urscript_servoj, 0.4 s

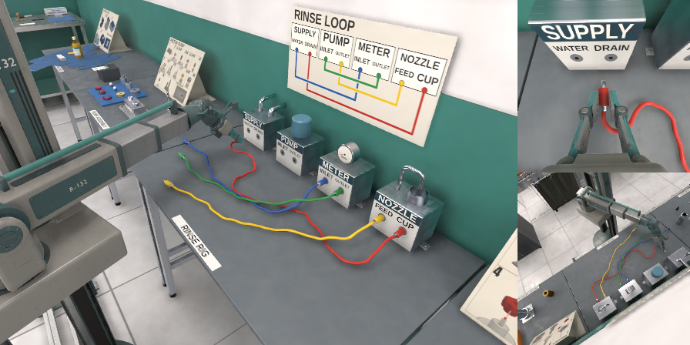R joints -97 88 121 119 -19 -49 28, 1 844 72, 16 66 -74, 97 -24 0, 16. Torso joints 619. Base. Camera 800 -63 726, -50 66 -56, 79 61 0
servoj([-1.6935, 1.5429, 0.121, 0.119, -0.3257, -0.8595, 0.4971])
rq_move(212)
set_torso([0.619])
set_base([0.000, 0.000, 0.0000])

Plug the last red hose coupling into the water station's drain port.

servoj([-1.6671, 1.5373, 0.136, 0.134, -0.3340, -0.8569, 0.5101])
rq_move(254)
set_base([0.000, 0.000, 0.0001])
